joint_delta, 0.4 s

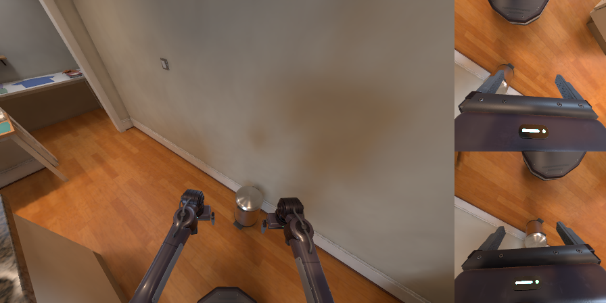R joints -13 0 0 108 -3 -95 3, 386 -219 877, 0 0 -100, 0 100 0, 110. L joints -2 1 -18 96 8 -94 9, 424 125 866, 0 0 -100, 0 100 0, 110. Torso joints 872. Base. Head 0 43. Camera 135 -3 1588, 73 0 -68, 0 -100 0

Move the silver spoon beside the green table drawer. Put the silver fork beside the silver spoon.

R499501498502500500502500 L498500501502500500499500 B602510628 E500500
